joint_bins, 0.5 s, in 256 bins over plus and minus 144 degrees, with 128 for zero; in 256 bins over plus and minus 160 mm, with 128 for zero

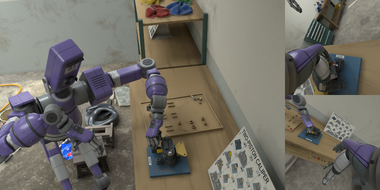R joints 130 42 -65 111 -88 81 -156, 481 -54 1089, 0 1 -100, 67 74 1, 96, tips 15 -12 123, 21 106 124, 4 106 125, -13 107 122. L joints -13 95 39 117 105 -43 -54, 474 302 897, 32 12 -94, -34 94 0, 6, tips 17 -32 107, 18 -61 108, 6 -44 67, -10 -41 60. Torso joints 344. Base. Camera 1479 -371 2014, -71 43 -55, 56 83 -7

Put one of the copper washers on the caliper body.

128 128 128 128 128 128 128 255 128 128 128 128 128 128 128 128 128 128 128 128 127 128 127 128 128 130 127 9 128 128 129 128 127 129 128 128 128 128 128 128 128 128 128 128
